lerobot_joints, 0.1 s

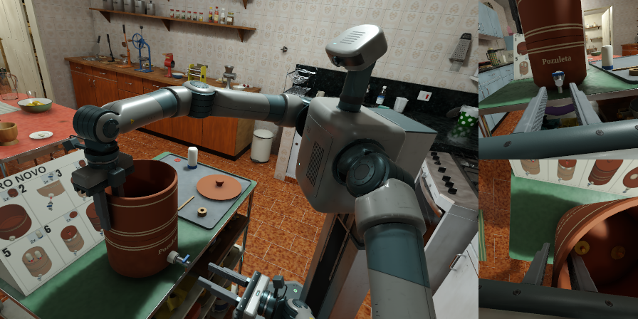R joints 98 -10 -94 50 -80 91 -88, 684 142 1065, 0 0 -100, -53 -85 0, 34. L joints 28 64 -97 129 -85 -56 119, 437 185 901, 85 -52 1, -52 -85 0, 44. Torso joints 745. Base. Camera 473 695 1543, -15 -87 -46, -99 12 10
{"right_j1.pos": 98.0, "right_j2.pos": -9.7, "right_j3.pos": -94.2, "right_j4.pos": 50.3, "right_j5.pos": -80.3, "right_j6.pos": 90.8, "right_j7.pos": -88.4, "right_grip.pos": 26, "left_j1.pos": 27.7, "left_j2.pos": 63.8, "left_j3.pos": -97.3, "left_j4.pos": 129.3, "left_j5.pos": -84.9, "left_j6.pos": -56.1, "left_j7.pos": 119.4, "left_grip.pos": 35, "t1.pos": 745.3, "forward.pos": 0.0, "left.pos": 0.0, "turn_left.pos": 0.0}

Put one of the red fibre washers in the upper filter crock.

{"right_j1.pos": 98.6, "right_j2.pos": -9.7, "right_j3.pos": -93.9, "right_j4.pos": 50.1, "right_j5.pos": -80.0, "right_j6.pos": 91.3, "right_j7.pos": -88.6, "right_grip.pos": 26, "left_j1.pos": 27.7, "left_j2.pos": 63.8, "left_j3.pos": -97.3, "left_j4.pos": 129.4, "left_j5.pos": -84.9, "left_j6.pos": -56.1, "left_j7.pos": 119.4, "left_grip.pos": 35, "t1.pos": 745.4, "forward.pos": -0.1, "left.pos": 0.0, "turn_left.pos": 0.0}
